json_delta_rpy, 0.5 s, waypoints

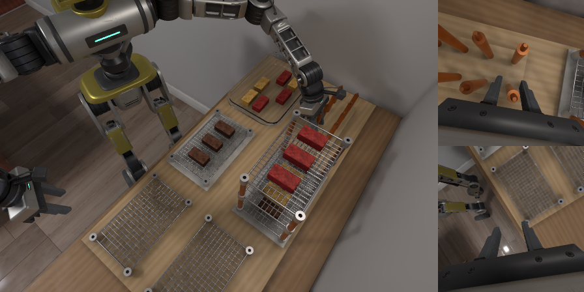R 428 -301 205, 1 34 -94, 100 -4 0, 42. L 565 492 63, 40 13 -91, 31 -95 0, 35. Base. Camera 840 -101 828, -44 28 -85, 56 83 -1

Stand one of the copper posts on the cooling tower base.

{"right": {"position": {"x": 0.1, "y": 0.1, "z": -0.3}}, "left": {"position": {"x": 0.0, "y": 0.3, "z": 6.3}, "rotation": {"roll": -0.3, "pitch": -0.4, "yaw": 0.0}, "grip": 0.00}}
